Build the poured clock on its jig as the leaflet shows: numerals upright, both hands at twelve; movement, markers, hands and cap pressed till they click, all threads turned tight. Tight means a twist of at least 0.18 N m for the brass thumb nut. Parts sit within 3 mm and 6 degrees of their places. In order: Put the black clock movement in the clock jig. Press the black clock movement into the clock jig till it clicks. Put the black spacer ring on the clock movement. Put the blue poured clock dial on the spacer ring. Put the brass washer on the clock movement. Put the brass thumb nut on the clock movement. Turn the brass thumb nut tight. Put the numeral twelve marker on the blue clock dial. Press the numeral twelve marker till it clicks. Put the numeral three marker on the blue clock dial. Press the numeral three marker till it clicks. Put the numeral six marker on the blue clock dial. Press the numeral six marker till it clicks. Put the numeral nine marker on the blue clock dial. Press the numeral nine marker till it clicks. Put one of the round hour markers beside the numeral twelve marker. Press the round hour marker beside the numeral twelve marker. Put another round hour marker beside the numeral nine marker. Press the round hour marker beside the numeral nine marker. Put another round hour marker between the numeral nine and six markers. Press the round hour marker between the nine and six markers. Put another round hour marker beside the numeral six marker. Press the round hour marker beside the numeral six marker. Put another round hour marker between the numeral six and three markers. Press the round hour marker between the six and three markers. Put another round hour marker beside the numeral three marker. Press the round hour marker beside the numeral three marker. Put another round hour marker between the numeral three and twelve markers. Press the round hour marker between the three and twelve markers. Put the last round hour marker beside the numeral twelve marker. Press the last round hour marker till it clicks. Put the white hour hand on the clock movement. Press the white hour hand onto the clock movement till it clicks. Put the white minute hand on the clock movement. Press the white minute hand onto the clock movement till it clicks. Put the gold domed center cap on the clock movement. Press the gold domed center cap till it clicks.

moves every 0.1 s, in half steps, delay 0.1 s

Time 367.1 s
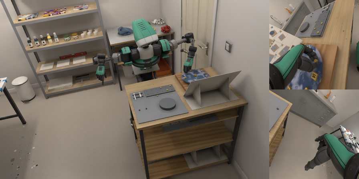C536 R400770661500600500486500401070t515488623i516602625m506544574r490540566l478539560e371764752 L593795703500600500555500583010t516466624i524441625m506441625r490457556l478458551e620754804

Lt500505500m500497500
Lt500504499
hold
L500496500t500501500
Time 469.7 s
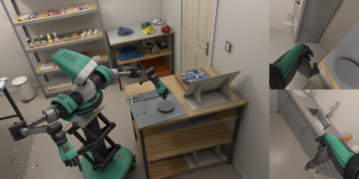C536 R394742426499600500562500422070t515488623i516602625m506544574r490540566l478539560e303720472 L523764572543587522492479598013t517473606i517433608m506456574r490460566l479461560e471748656

L417558530505546534500e470464556
L418550532501538535500e470464550
L422540532497530535500e469468546
L428530531492524532500e468472542
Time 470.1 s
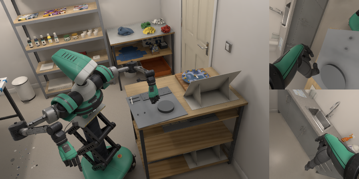C536 R394742426499600500562500422070t515488623i516602625m506544574r490540566l478539560e303720472 L507774578530594515524477594013t517473606i517433608m506456574r490460566l479461560e466743665

L436522528491520528500e468476538
L443518524490516527500e471478533
L451512518491512524500e479478524
L461506515492508520500e479484520
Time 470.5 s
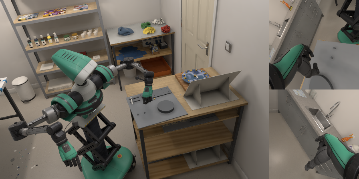C536 R394742426499600500562500422070t515488623i516602625m506544574r490540566l478539560e303720472 L491780584510599505543491590013t517473606i517433608m506456574r490460566l479461560e459736674

L470504512492504515500
L478504510493502511500
L487500504496502508500
hold
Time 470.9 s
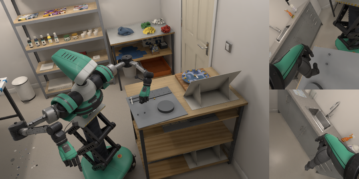C536 R394742426499600500562500422070t515488623i516602625m506544574r490540566l478539560e303720472 L486781586502600501546499589013t517473606i517433608m506456574r490460566l479461560e456734677

hold
L500500500
hold
Li500500501
Lt500504506i499494508m500500506
Lt501515515i500482516m499496524
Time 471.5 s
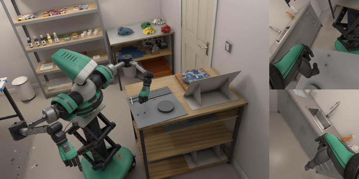C536 R394742426499600500562500422070t515488623i516602625m506544574r490540566l478539560e303720472 L485781586500600500547500588014t517473607i517432609m506456575r490460566l479461560e456734677

Lt500528517i503470515m499472544
Lt500532509i504473507m499448541
Lt498522502i506483500m500451523
Lt498510499i505492499m502468505
